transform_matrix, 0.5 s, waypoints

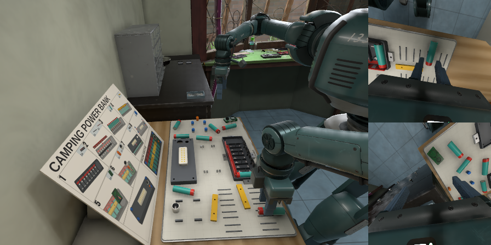R 353 -313 137, 0 0 -100, 35 94 0, 110. L 336 215 45, 0 0 -100, 6 100 0, 29. Base. Camera 530 539 499, 0 -86 -52, -100 3 -5
right matrix: -0.937 0.349 -0.003 0.353 0.349 0.937 0.000 -0.313 0.003 -0.001 -1.000 0.137; gripper: 0.110
left matrix: -0.998 0.064 -0.005 0.336 0.064 0.998 -0.003 0.215 0.005 -0.003 -1.000 0.045; gripper: 0.029
base: 0.000 0.000 0.000

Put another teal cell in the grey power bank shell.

left matrix: -0.998 0.064 0.000 0.336 0.064 0.998 0.004 0.215 0.000 0.004 -1.000 0.029
